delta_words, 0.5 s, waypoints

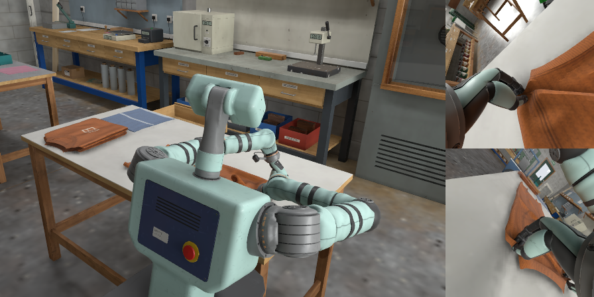R 108 762 1182, -13 98 15, -64 -20 74, 0, tips 12 35 102, 16 48 104, 4 48 104. L 236 762 1361, -18 98 9, -89 -20 41, 1, tips 13 -36 102, 17 -48 104, 4 -50 104. Base. Camera 1575, 1 40 92, 100 -3 0

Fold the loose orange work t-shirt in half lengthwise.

R left 1 down 2 away 2t505530482i500478489m500488495 L left 1 down 1 away 1 tipaway 0 close 1t505471482i499522489m500510496 B500499500
